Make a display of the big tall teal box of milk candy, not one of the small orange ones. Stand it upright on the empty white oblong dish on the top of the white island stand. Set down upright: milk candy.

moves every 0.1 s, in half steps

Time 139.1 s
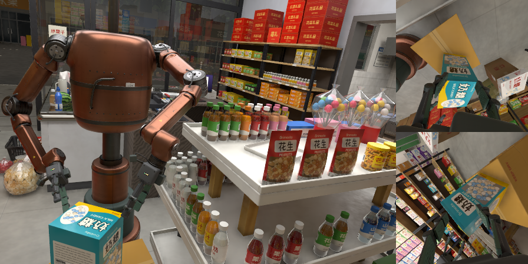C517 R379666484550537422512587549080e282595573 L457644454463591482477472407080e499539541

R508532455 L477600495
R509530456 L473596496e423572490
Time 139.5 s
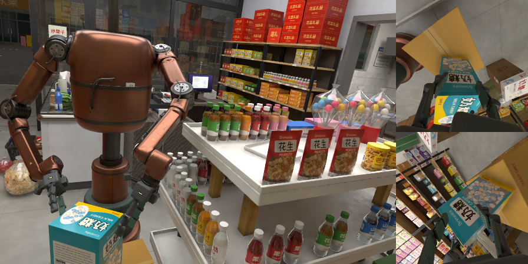C517 R380672476550537422512587549080e286597564 L452662453463591482477472407080e486553540

R509514479 L484548496
R507510487 L490534499
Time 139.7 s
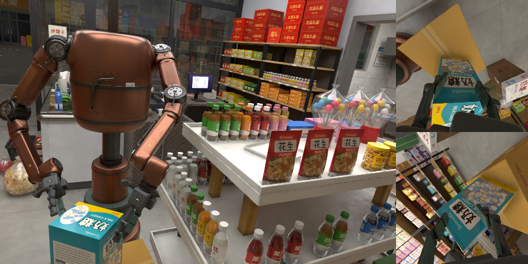C517 R381673473550537422512587549080e288597561 L450667453463591482477472407080e479557540

R503506494 L494518500
L499508501
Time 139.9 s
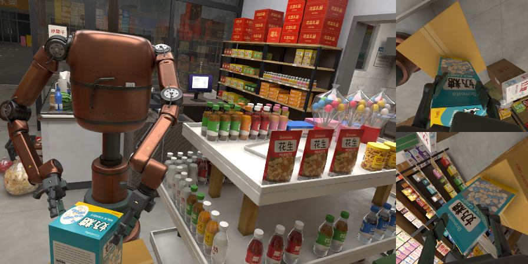C517 R381674473550537422512586549080e289598561 L450669453463591481477472407080e476559540

hold
hold
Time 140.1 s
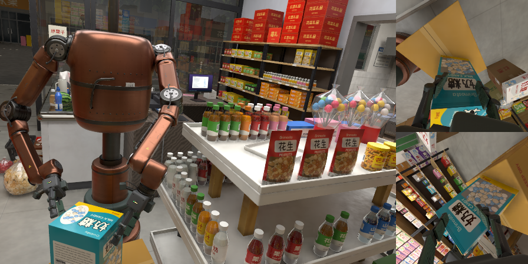C517 R381674472550537422512586549080e289598560 L450669453464591481477472407080e476559540

hold
R524500498499500499500 L490498502500498497500
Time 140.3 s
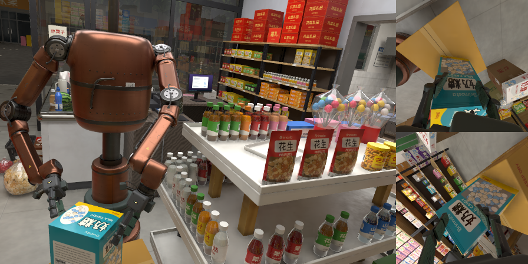C517 R381674472550537422512586549080e289598560 L450669453464591481477472407080e476559540

R545498496497498500500 L480500506500498494500
R552498495497498500500 L470500508
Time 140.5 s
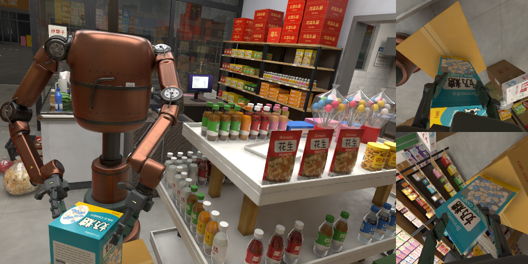C517 R385674472550536422512587548080e291599560 L448669453465592481477472407080e478558540

R541500495 L472500509
R532500495 L470500508
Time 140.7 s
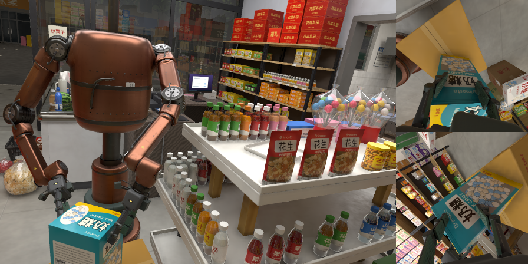C517 R389674471550536421512587548080e294601560 L446669453467592481477472407080e479557539

R534498494 L466500509
R541496492 L455500512
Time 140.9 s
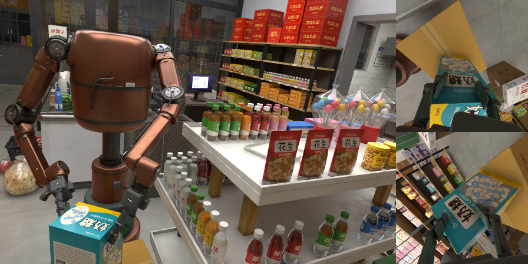C517 R389674471549537421512587548080e295601561 L446669454468593480477472407080e479557539

R545494491 L448500514
R542490491 L445498514
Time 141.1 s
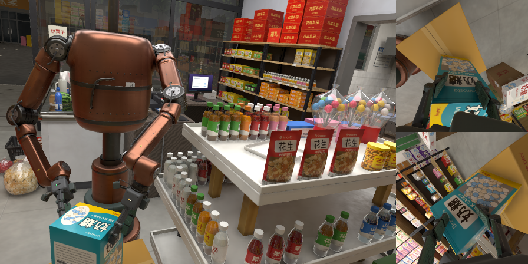C517 R390675471549537421512587548080e297602561 L447669454470593479478472406080e480556539

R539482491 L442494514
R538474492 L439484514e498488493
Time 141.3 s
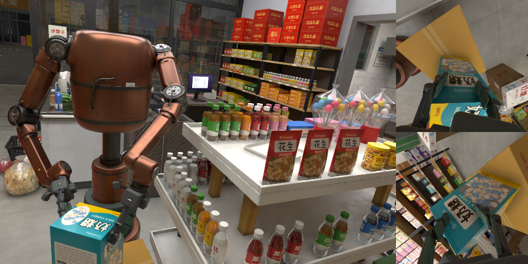C517 R390675471548538421511587548080e297602562 L447669453471593479478472406080e481555539

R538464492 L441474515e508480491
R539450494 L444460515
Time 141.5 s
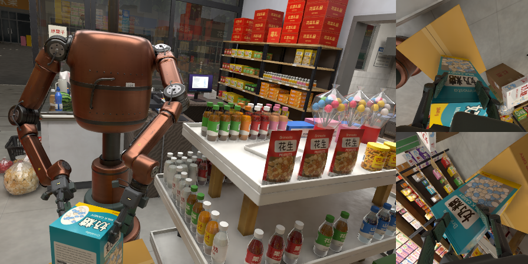C517 R390674471547538421512586549080e297602564 L446668454472594479477473407080e482553538

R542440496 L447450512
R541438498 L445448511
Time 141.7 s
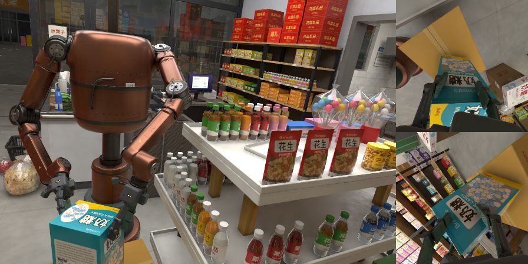C517 R390670470548539421512586549085e296603567 L446664454472594480476473407081e485549538

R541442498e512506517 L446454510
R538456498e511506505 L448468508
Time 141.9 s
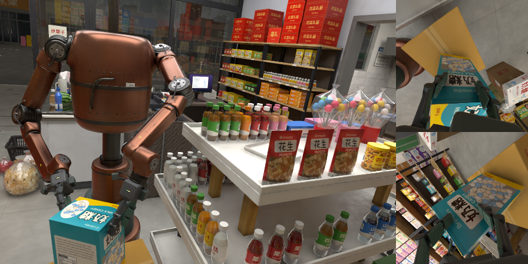C517 R390667470548539422511586550093e296603570 L446660454472594480474473407081e487546537

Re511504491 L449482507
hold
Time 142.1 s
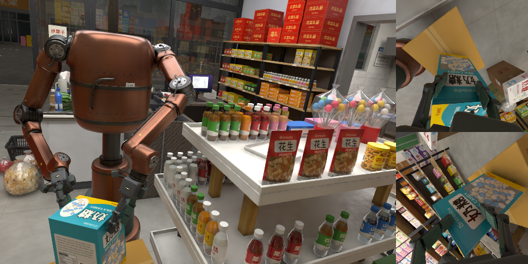C517 R391665470548539422510586550103e297603572 L445659454471594481473473408081e487545537

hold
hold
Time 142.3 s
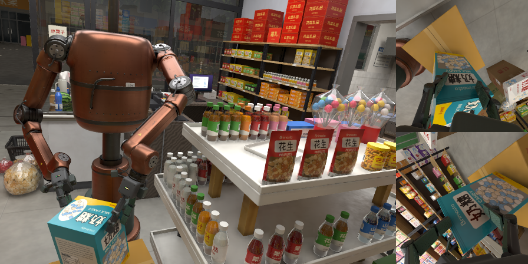C517 R391665470549540422509586549119e297603571 L444659454471594481473473408081e487545537

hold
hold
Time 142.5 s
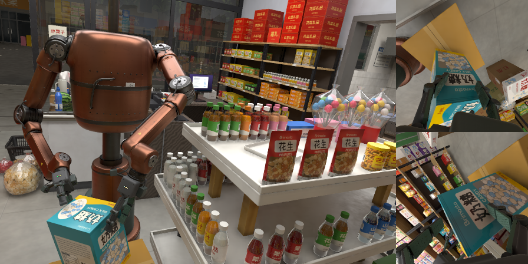C517 R393665471550539423507587549135e297603571 L443658454470593481473472408080e487545537

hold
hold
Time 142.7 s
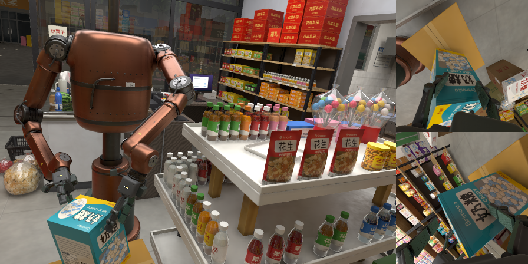C517 R393665471550539423507587549133e297603571 L444658454470593481474472408080e487545537

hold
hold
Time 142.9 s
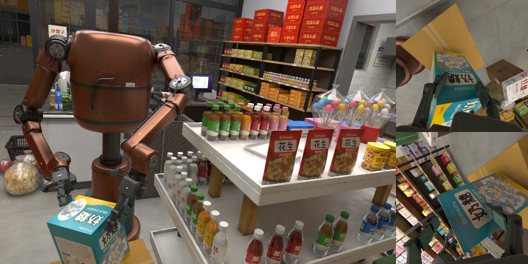C517 R392665471550540423506587549118e297603572 L444658454470593480474472408080e487545537

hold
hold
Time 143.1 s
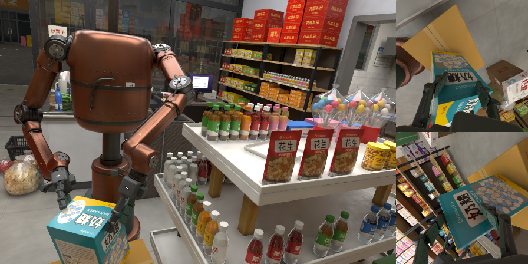C517 R391665471549541423505587549098e297603572 L444658454470594481473472408081e487545537

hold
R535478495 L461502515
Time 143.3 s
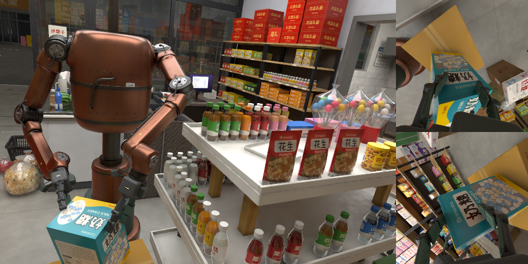C517 R391665471549541423505587549098e297603573 L444658454471594480473472408080e487545537

R540480496 L464506518
R545486502 L469512523
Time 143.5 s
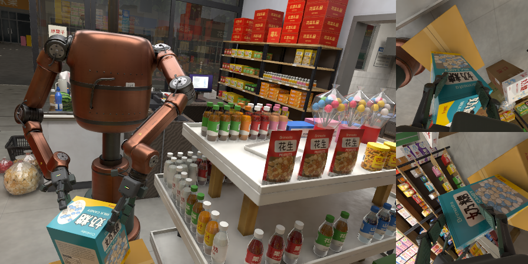C517 R391665471549541423505587549095e297603573 L445658454471593480473472408080e488545537

R550492506 L477520530
R553496509 L481526534
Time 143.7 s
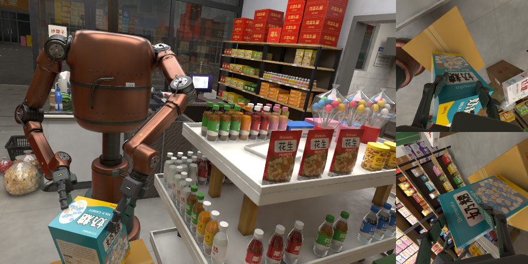C517 R392665473549539422504588547093e297603573 L446659456471593480473472408080e489545538

R553504509 L481528537
R551508510 L480532536
